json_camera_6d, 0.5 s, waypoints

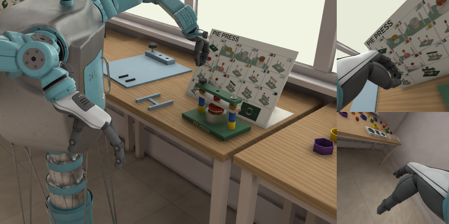R -151 86 843, -2 90 44, 92 19 -35, 96, tips 15 -12 123, 21 106 124, 4 106 125. L 128 -204 1622, 0 89 46, -52 39 -76, 24, tips 15 -26 125, 24 -64 125, 7 -65 125. Base. Camera 710, 1 -90 -44
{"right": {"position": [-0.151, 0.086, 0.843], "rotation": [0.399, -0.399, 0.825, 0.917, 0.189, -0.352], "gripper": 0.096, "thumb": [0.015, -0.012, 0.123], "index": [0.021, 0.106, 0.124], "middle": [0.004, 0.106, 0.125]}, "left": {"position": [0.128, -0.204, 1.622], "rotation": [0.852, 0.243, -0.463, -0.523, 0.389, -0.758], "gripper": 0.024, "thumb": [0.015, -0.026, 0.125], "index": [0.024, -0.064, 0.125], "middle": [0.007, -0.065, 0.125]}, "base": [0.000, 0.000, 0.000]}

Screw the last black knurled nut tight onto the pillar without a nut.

{"right": {"position": [-0.151, 0.086, 0.843], "rotation": [0.399, -0.400, 0.825, 0.917, 0.189, -0.352], "gripper": 0.096, "thumb": [0.015, -0.012, 0.123], "index": [0.021, 0.106, 0.124], "middle": [0.004, 0.106, 0.125]}, "left": {"position": [0.206, -0.155, 1.445], "rotation": [0.810, 0.270, -0.521, -0.587, 0.374, -0.718], "gripper": 0.009, "thumb": [0.015, -0.035, 0.123], "index": [0.023, -0.061, 0.124], "middle": [0.006, -0.061, 0.124]}, "base": [0.000, 0.000, 0.000]}
